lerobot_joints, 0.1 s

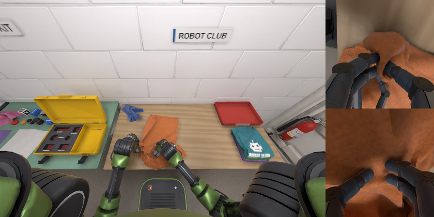R joints -42 -15 111 -17 -60 -106, 356 59 21, -1 50 -87, -94 28 17, 16, tips 0 -17 145, 12 16 147, -12 15 146. L joints -10 -26 137 -7 -72 -159, 349 170 109, 0 -12 -99, 99 15 -2, 0, tips 0 11 146, 12 -5 148, -12 -5 147. Torso joints 657. Base. Head 0 52. Camera 106 1 856, 62 0 -79, 0 -100 0
{"right_j1.pos": -41.7, "right_j2.pos": -15.3, "right_j3.pos": 111.5, "right_j4.pos": -16.5, "right_j5.pos": -60.2, "right_j6.pos": -105.5, "right_grip.pos": 13, "right_thumb_x.pos": 0.0, "right_thumb_y.pos": -17.5, "right_thumb_z.pos": 145.3, "right_index_x.pos": 11.5, "right_index_y.pos": 16.0, "right_index_z.pos": 146.6, "right_middle_x.pos": -11.5, "right_middle_y.pos": 15.4, "right_middle_z.pos": 146.4, "left_j1.pos": -10.2, "left_j2.pos": -26.3, "left_j3.pos": 137.1, "left_j4.pos": -7.1, "left_j5.pos": -71.8, "left_j6.pos": -158.9, "left_grip.pos": 0, "left_thumb_x.pos": 0.0, "left_thumb_y.pos": 10.6, "left_thumb_z.pos": 146.1, "left_index_x.pos": 11.5, "left_index_y.pos": -4.9, "left_index_z.pos": 147.5, "left_middle_x.pos": -11.5, "left_middle_y.pos": -4.9, "left_middle_z.pos": 146.6, "t1.pos": 656.8, "forward.pos": 0.0, "left.pos": 0.0, "turn_left.pos": 0.0, "pan.pos": 0.1, "tilt.pos": 52.0}

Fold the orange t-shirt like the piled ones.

{"right_j1.pos": -41.6, "right_j2.pos": -15.3, "right_j3.pos": 111.4, "right_j4.pos": -16.5, "right_j5.pos": -60.2, "right_j6.pos": -105.5, "right_grip.pos": 14, "right_thumb_x.pos": 0.0, "right_thumb_y.pos": -18.4, "right_thumb_z.pos": 145.3, "right_index_x.pos": 11.5, "right_index_y.pos": 15.5, "right_index_z.pos": 147.3, "right_middle_x.pos": -11.5, "right_middle_y.pos": 15.7, "right_middle_z.pos": 147.0, "left_j1.pos": -3.9, "left_j2.pos": -25.7, "left_j3.pos": 139.0, "left_j4.pos": -6.3, "left_j5.pos": -75.2, "left_j6.pos": -159.3, "left_grip.pos": 0, "left_thumb_x.pos": 0.0, "left_thumb_y.pos": -9.6, "left_thumb_z.pos": 136.0, "left_index_x.pos": 11.5, "left_index_y.pos": 11.3, "left_index_z.pos": 139.7, "left_middle_x.pos": -11.5, "left_middle_y.pos": 8.4, "left_middle_z.pos": 140.1, "t1.pos": 656.7, "forward.pos": 0.1, "left.pos": 0.0, "turn_left.pos": 0.0, "pan.pos": 0.1, "tilt.pos": 52.1}
